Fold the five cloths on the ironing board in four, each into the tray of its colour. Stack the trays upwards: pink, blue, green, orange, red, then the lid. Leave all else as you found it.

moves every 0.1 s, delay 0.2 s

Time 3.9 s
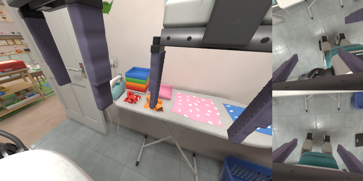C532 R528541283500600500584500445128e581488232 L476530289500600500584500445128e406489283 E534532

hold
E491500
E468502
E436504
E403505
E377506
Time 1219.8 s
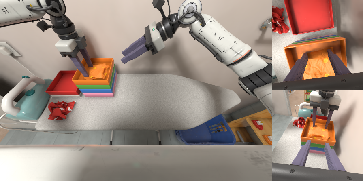C555 R488569339418558499500500600044e597557295 L440591340500600500502500600064e392522282 E500555

hold
L499491500
L499482499499500500497
L498477498499500500500
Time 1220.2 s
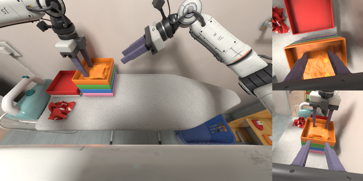C555 R488569339418558499500500600044e597557294 L439588340500600500501500600064e392522282 E500555

L496476496499500500493
L492476494
L487478491500500500492
L485484488
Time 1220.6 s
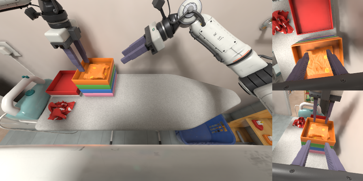C555 R488569339418558499500500600044e597557294 L437578338500600499501501600049e391519280 E500555

L484490487500499500492
L483495487
L484497488499499500500
L490499492
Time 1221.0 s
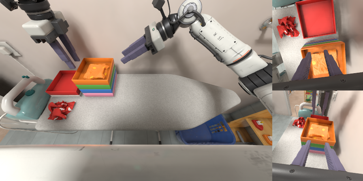C555 R488569339418558499499500600044e597557294 L430574332500600500500500600041e385518274 E500555

hold
R500500500
hold
L498501499500500500495
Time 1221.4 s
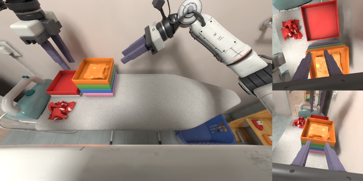C555 R488569339418558499500500600044e597557294 L428574331500600499500501600041e384519272 E500555

L486504493
L473507486500499501490
L466512483e480509473
L466518483501500500491
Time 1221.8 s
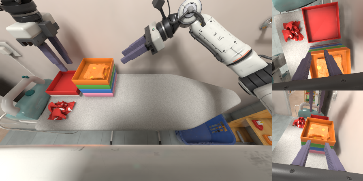C555 R488569339418558499499500600044e597557295 L420576327500600499499501600031e380521268 E500555

L467525484
L469531485
L474535488
L481538492500500500496
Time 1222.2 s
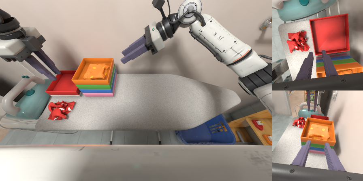C555 R488568339418558499499500600044e597557295 L408586321500600500499500600028e372528255 E500555

L488538495
L492534498
L497520499
L499506500
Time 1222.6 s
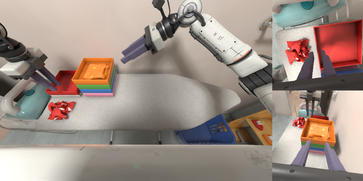C555 R488568339418558499500500600044e597557295 L401602318500600500500500600024e369533250 E500555

L500500500
hold
L500501500
L501509500
L501517500
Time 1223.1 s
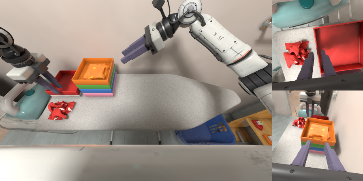C555 R488568339418558499500500600044e597557295 L401604318500600501499499600024e369534250 E500555

L501521500499500500500
L500520500e501500503
L500513500
hold
